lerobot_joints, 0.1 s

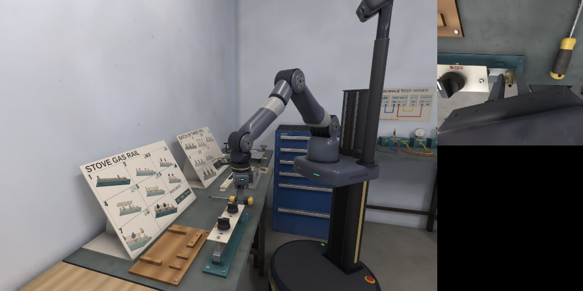R joints -16 61 62 0 57 -142, 611 160 72, 1 0 -100, -37 -93 0, 25. Torso joints 546. Base. Camera 951 833 438, -35 -91 -20, -93 36 -2
{"j1.pos": -16.3, "j2.pos": 61.2, "j3.pos": 61.7, "j4.pos": -0.4, "j5.pos": 56.7, "j6.pos": -142.1, "grip.pos": 22, "t1.pos": 546.1, "forward.pos": 0.0, "left.pos": 0.0, "turn_left.pos": 0.0}

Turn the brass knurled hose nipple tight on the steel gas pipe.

{"j1.pos": -16.2, "j2.pos": 61.3, "j3.pos": 61.8, "j4.pos": 0.2, "j5.pos": 56.4, "j6.pos": -114.5, "grip.pos": 0, "t1.pos": 545.9, "forward.pos": 0.0, "left.pos": 0.0, "turn_left.pos": 0.0}
